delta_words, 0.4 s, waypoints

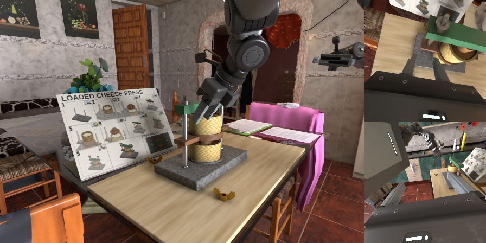R 603 -34 885, -65 10 -75, -76 -10 64, 110. L 53 120 564, -41 80 44, 69 -5 73, 42. Base. Camera 337, 0 23 97, 100 1 0

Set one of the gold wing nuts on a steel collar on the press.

R right 0 L right 37 down 103 near 52 tipnear 17 ccw 12 tipright 20 B500500500
